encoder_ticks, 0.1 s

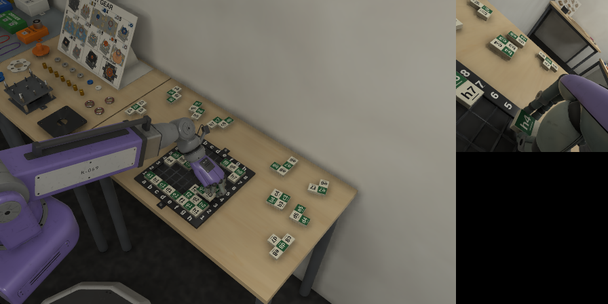R joints 18 72 37 -41 -71 96, 509 -272 844, -1 -4 -100, -19 -98 4, 25, tips 15 26 122, 24 66 123, 7 66 124, -8 28 64, -17 31 56. Torso joints 702. Base. Camera -172 -684 1907, 59 32 -74, 50 -87 2
2254,2865,37,1576,1236,3145,25,15,26,122,24,66,123,7,66,124,-8,28,64,-17,31,56,702,0,0,2048

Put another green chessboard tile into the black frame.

2251,2859,39,1569,1234,3150,10,16,39,118,23,60,122,6,58,121,-8,29,63,-17,31,57,702,0,0,2048
